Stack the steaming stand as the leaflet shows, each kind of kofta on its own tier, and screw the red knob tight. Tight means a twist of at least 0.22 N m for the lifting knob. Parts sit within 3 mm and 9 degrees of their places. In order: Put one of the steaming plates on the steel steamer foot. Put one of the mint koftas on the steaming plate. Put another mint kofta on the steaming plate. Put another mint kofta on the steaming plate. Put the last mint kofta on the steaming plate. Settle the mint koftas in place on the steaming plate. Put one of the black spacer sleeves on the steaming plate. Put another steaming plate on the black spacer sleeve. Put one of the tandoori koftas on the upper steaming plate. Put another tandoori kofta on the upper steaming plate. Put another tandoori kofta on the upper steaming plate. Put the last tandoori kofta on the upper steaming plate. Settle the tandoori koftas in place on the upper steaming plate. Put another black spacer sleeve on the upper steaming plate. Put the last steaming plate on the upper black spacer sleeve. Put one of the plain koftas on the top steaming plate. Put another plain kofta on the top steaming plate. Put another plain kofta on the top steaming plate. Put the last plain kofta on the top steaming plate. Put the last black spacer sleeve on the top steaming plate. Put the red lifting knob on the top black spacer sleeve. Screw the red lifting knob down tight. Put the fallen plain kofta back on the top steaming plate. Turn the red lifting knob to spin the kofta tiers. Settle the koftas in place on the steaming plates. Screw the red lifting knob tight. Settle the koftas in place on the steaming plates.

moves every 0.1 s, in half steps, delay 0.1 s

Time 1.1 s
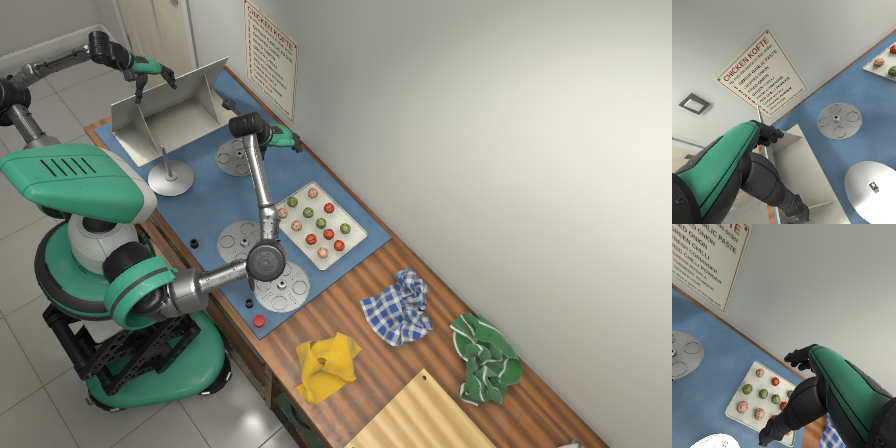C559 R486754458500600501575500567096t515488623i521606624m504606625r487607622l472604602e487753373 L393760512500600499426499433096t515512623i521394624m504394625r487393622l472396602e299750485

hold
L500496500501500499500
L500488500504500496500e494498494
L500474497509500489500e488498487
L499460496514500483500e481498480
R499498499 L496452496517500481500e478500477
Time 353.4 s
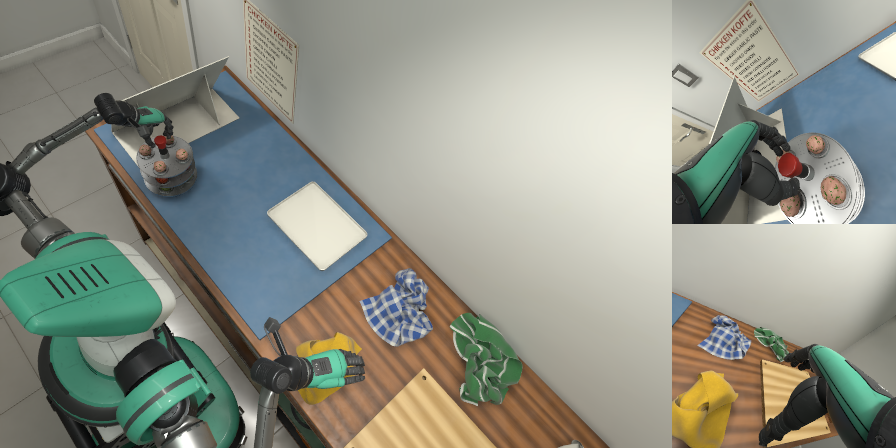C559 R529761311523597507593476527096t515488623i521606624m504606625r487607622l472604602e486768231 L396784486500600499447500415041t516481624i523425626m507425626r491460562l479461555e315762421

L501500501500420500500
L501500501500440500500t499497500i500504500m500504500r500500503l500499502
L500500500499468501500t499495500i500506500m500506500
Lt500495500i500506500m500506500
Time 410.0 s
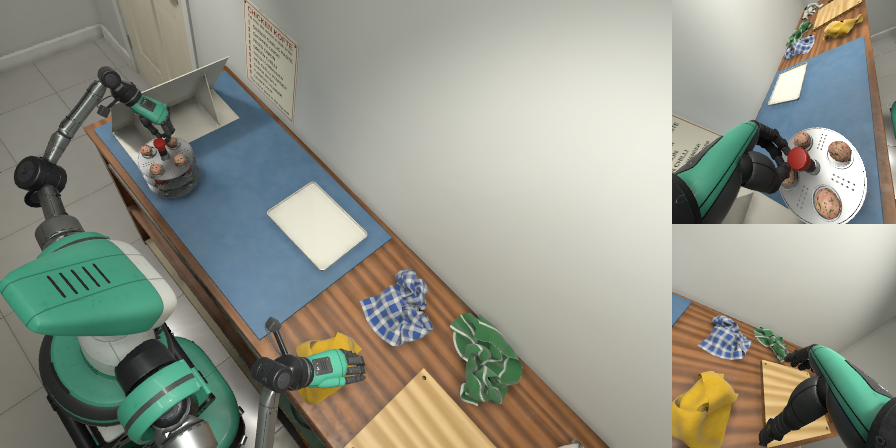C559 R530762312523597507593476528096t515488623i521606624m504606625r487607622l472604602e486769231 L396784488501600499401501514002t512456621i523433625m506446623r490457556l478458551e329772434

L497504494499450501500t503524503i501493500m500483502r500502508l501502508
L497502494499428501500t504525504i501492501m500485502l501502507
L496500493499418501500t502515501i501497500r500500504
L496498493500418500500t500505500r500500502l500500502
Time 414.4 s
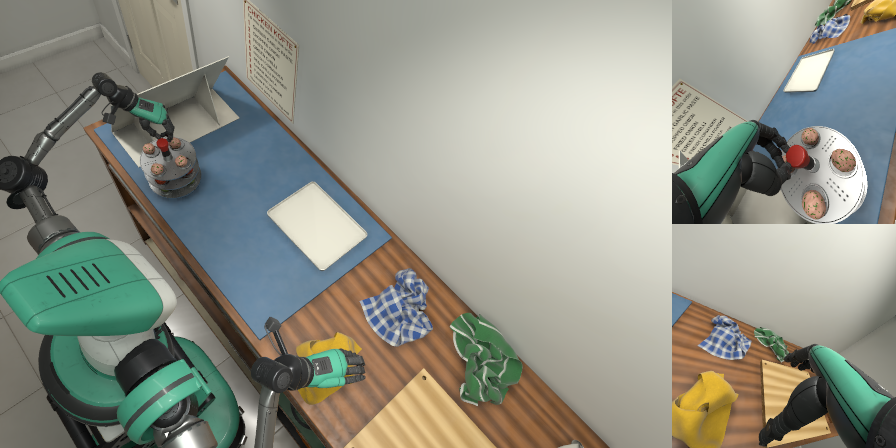C559 R529762312523597507593476528096t515488623i521606624m504606625r487607622l472604602e486769231 L396784488501600500400501490005t514457621i523428625m506447621r490457556l478459551e322766428

L499504496499526501500
L499504496499528501500t502492497i500513498m500503500
L497504497500530503500
L496504496500526503500t502492497
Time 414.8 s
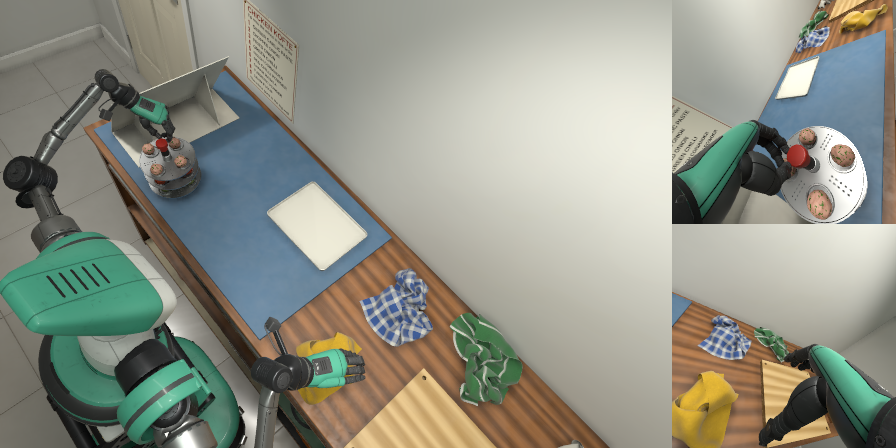C559 R529762312523597507593476528096t515488623i521606624m504606625r487607622l472604602e486769231 L396784488502600500400502506002t515456620i522431625m506446621r490457556l478459551e326770432

L497506497500518503500t502491497i500509498m500504499
L497504497500510503500i500508498
hold
Lt502491497i500507498m499505498
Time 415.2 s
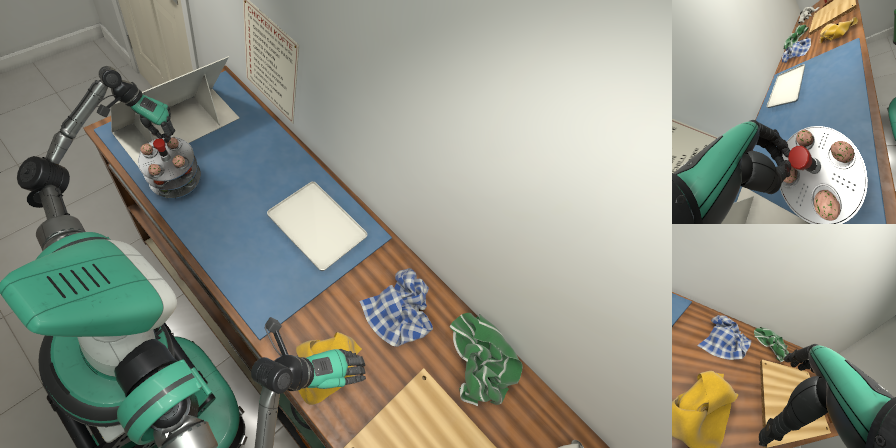C559 R530762311523597507593476528096t515488623i521606624m504606625r487607622l472604602e486769231 L397784488502600500402502519000t515454620i522436624m506447623r490457556l478459551e331774435

Li500507498
Lm500506498
Lt502493497m500505498
L494504497499494501500t501496499i500505500m500504499
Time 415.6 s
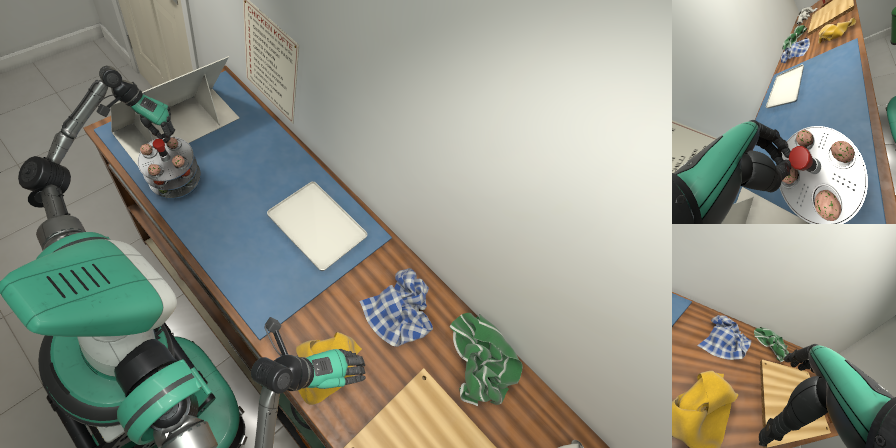C559 R530762311523597507593476527096t515488623i521606624m504606625r487607622l472604602e486769231 L396784488501600500402501519000t515453620i523437624m506447623r490457556l478459551e331774435

L494504497499486501500t501497499i500504500m500503499
L494504497500478503500t501505501i500499500m500496500r500501502l500501501
L496504496501470501500t500518503i500492501m500485502r500502506l501501503
L496504496500450500500t500526504i501488501m500481502r501503507l501502507
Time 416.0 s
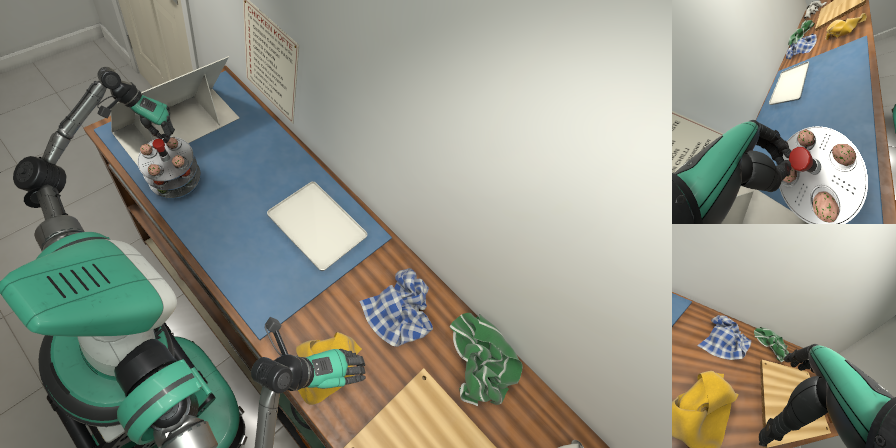C559 R530762311523597507593476528096t515488623i521606624m504606625r487607622l472604602e486769231 L396784487501600499401501511000t515454621i523437624m506447623r490457556l478459551e328772434

L494502494499428501500t501527503i501489501m500482502r500501507e438434441
L496500493497416500500t501515501i501495500
L497498491499418499500t500505500m500496500r500500502l500500502
L497498494501428499500i501505499r500500502l500500502
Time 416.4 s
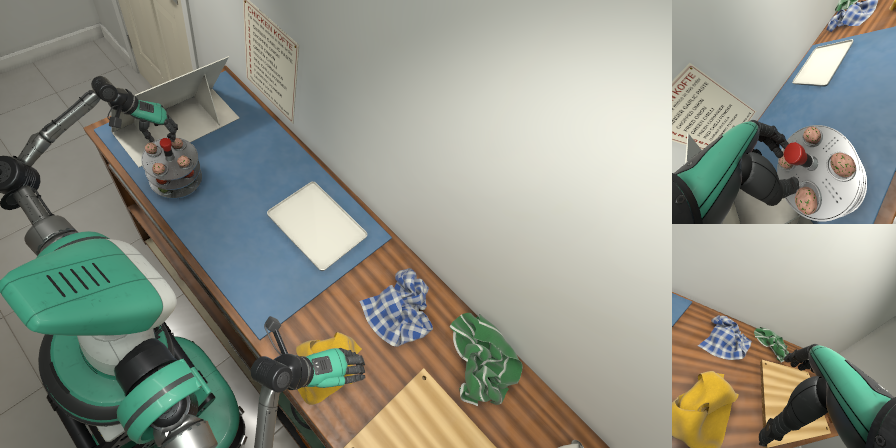C559 R529761312523597507593476528096t515488623i521606624m504606625r487607622l472604602e486769231 L396784487500600499405500468043t515481624i524420626m506426626r490460564l479461558e318761424

L499500499501446499500t500492500i500500499m500504500
L500500500500470500500t500493500m500506500
L499500499500490500500i499499500
L499498499500500500500t500499500
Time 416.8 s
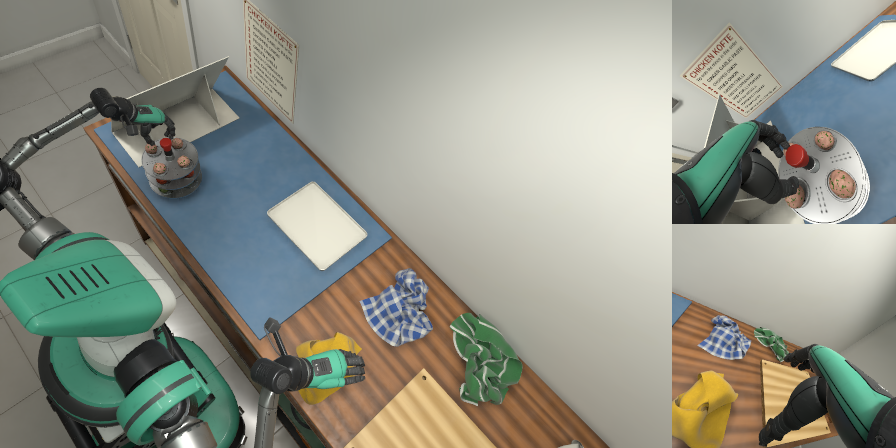C559 R529761311523597507593476528096t515488623i521606624m504606625r487607622l472604602e486769231 L395784486501600500424500435037t515477625i524421625m506428626r490460566l479461560e314754417

L499498499t500496499i500504500m500502499r500500499l500500499
L500498497500502500500t500498500i500502500m500503500r500500499l501500500
Lt500498500i500507500r500500499
L500500500i500501500m500501500
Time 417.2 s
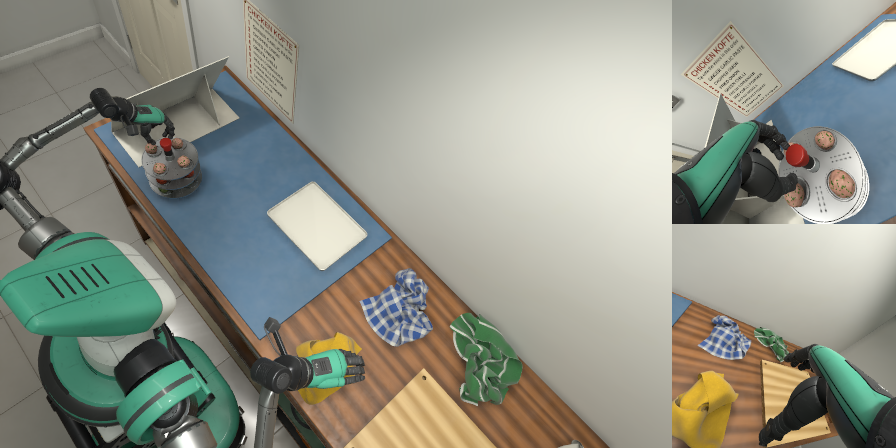C559 R529761311523597507593476528096t515488623i521606624m504606625r487607622l472604602e486769231 L395784486501600500424500435031t515473624i524422625m506432625r490460566l479461559e314754417

Lt500496499i500503500m500501499r500500499l500500499
Lt500494498i500503499m500502498r500500497l500500497
L499500499500502500500t500492498i500504500m500503499
L500500500500506500500t501488496i499508499m500505498r500500497l501500497
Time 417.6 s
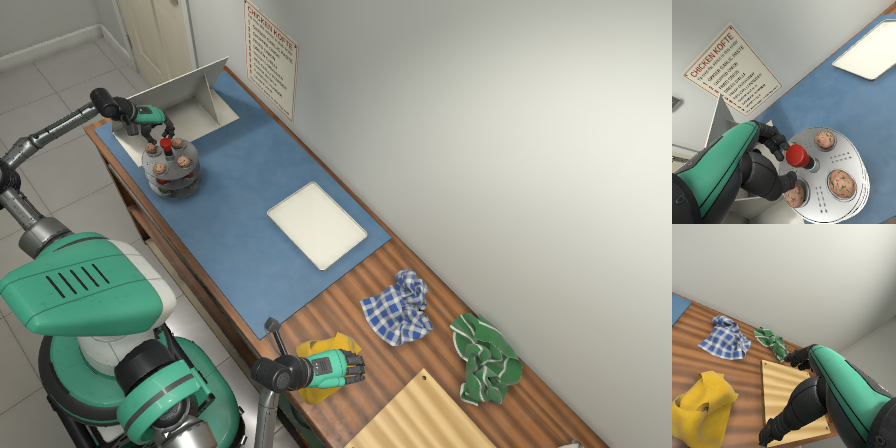C559 R529761311523597507593476528096t515488623i521606624m504606625r487607622l472604602e486769231 L395784486501600500424500435026t515470624i524423625m506434624r490460564l479461558e314754417

L500500500500512500500t501487496i499509499m500506498r500500497l501500498
L500500500500520500500t501488496i499511498m500507498l501499498
L499500499500526500500i500511498r500500497l500500498
L499500499500530500500t501494498i500511498m500504499l500500498
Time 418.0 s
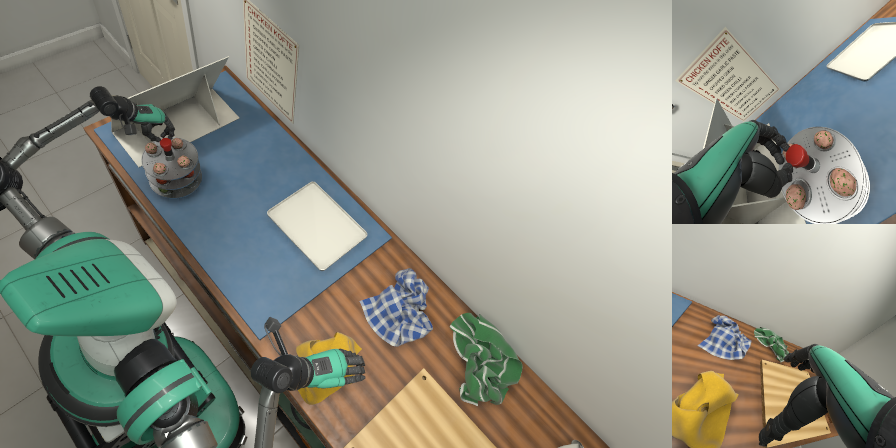C559 R529761311523597507593476528096t515488623i521606624m504606625r487607622l472604602e486769231 L396784487501600500419501441010t516458620i523425625m506441622r490460561l479461555e314755418

L499500496500530500500t501495499i500512498r500499497l500500498
L499500496500530500500m500502500l500499498
L499500493500530500500t501496499i500513498m500502500
L499500493499524501500t501496499i500513498r499499499l500499499
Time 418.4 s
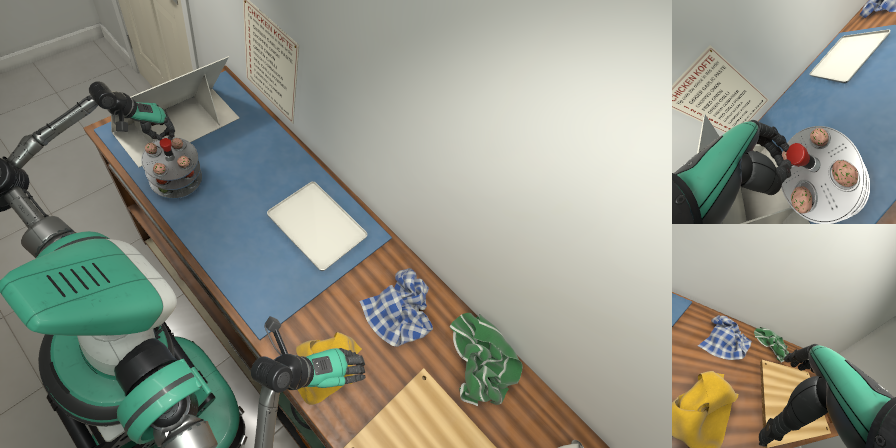C559 R529762312523597507593476528096t515488623i521606624m504606625r487607622l472604602e486769231 L396784487501600500409501458004t516454619i523426625m506444621r490459558l479460553e316759421

L497502494499516501500t501496499i500513498m500503500l500499499
L497502494499512501500t501495499r500499499
L497502494499512501500t501494498i500513498m500503499r500499499l500499499
L499504493500512503500m500504499
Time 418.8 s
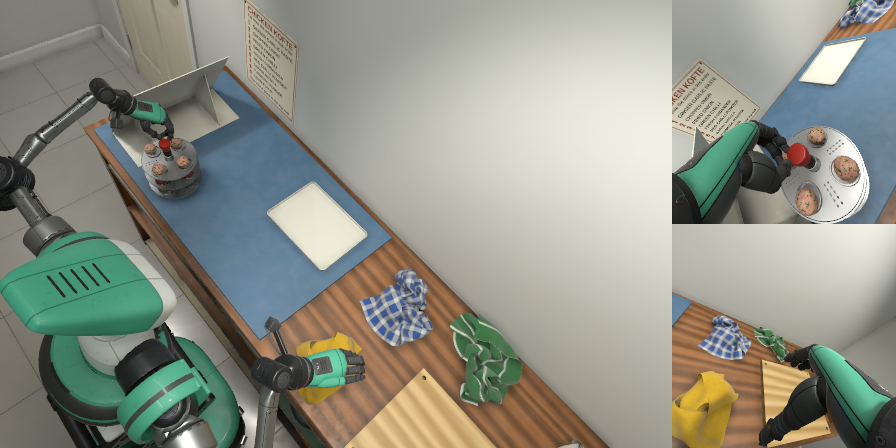C559 R529762312523597507593476528096t515488623i521606624m504606625r487607622l472604602e486769231 L396784487501600500405501469001t516453620i523428625m506446622r490458557l478459551e317761423

L499504493501512501500t501494497i500513497r500499499
L497504494499510501500
L497504494499510501500
L497504494499512501500t501494498i500511498m499504498
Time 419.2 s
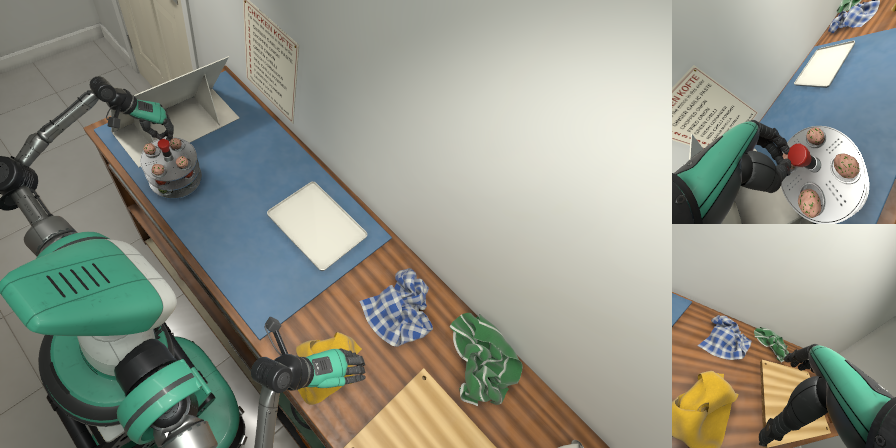C559 R529762312523597507593476528096t515488623i521606624m504606625r487607622l472604602e486769231 L396783487501600500403501475000t516452619i523431625m506447623r490457556l478458551e318762425

L497504494500512503500
L497504494500512503500
L497506494500512503500t501493497i500511498m500504498
L497506494499514501500t501493497m500505498
